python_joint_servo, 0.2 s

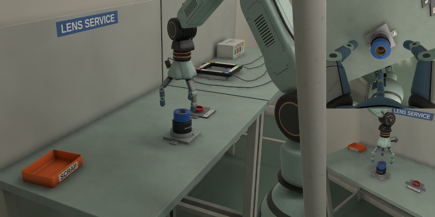R joints 28 20 100 5 52 118, 421 -229 132, 1 0 -100, -86 -51 -1, 114, tips 0 -65 147, 56 32 147, -56 32 147. Torso joints 261. Base. Camera -167 901 590, 47 -81 -35, -87 -50 -2
arm.servo_j([0.494, 0.354, 1.750, 0.095, 0.899, 2.061])
arm.gripper.move(0.114)
arm.move_thumb(0.000, -0.065, 0.147)
arm.move_index(0.056, 0.032, 0.147)
arm.move_middle(-0.056, 0.032, 0.147)
torso.move(0.261)
base.move(0.000, 0.000, 0.000)

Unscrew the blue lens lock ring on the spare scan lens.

arm.servo_j([0.494, 0.370, 1.755, 0.096, 0.880, 2.057])
arm.gripper.move(0.101)
arm.move_thumb(0.000, -0.056, 0.147)
arm.move_index(0.049, 0.028, 0.147)
arm.move_middle(-0.049, 0.029, 0.147)
